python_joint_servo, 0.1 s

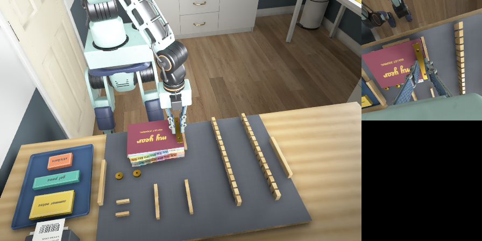R joints -8 39 23 111 -24 36 49, 438 209 106, -1 0 -100, 3 100 0, 17. Torso joints 396. Base. Camera 1020 153 745, -69 8 -72, 16 99 -5
arm.servo_j([-0.143, 0.673, 0.406, 1.931, -0.424, 0.627, 0.852])
arm.gripper.move(0.017)
torso.move(0.396)
base.move(0.000, 0.000, 0.000)

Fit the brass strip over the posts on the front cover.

arm.servo_j([-0.161, 0.681, 0.389, 1.932, -0.433, 0.619, 0.873])
arm.gripper.move(0.000)
